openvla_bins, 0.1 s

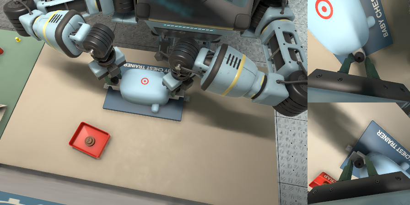R -150 -92 760, 1 38 92, 79 -57 23, 36. L 86 -46 738, 2 39 92, 79 -57 23, 38. Base. Camera 741, -2 -38 -92

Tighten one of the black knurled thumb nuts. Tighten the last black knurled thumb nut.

128 129 128 128 116 98 100 128 127 128 127 116 99 100 128 128 128
